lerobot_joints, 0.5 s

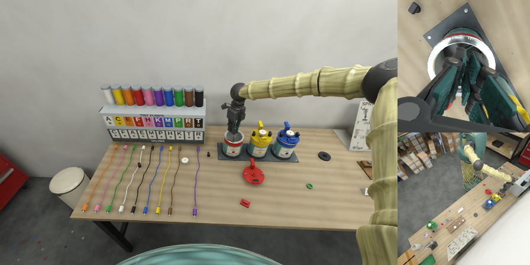R joints 107 32 51 86 -71 -62 7, 843 -194 173, -1 0 -100, 61 -79 -1, 7. Torso joints 764. Base. Camera 134 -1 817, 73 0 -68, -1 -100 0
{"j1.pos": 106.6, "j2.pos": 31.8, "j3.pos": 51.0, "j4.pos": 86.0, "j5.pos": -71.4, "j6.pos": -62.2, "j7.pos": 6.8, "grip.pos": 6, "t1.pos": 763.6, "forward.pos": 0.0, "left.pos": 0.0, "turn_left.pos": 0.0}

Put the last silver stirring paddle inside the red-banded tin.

{"j1.pos": 105.6, "j2.pos": 31.4, "j3.pos": 50.3, "j4.pos": 85.5, "j5.pos": -71.8, "j6.pos": -60.8, "j7.pos": 6.8, "grip.pos": 0, "t1.pos": 763.6, "forward.pos": 0.0, "left.pos": 0.0, "turn_left.pos": 0.0}
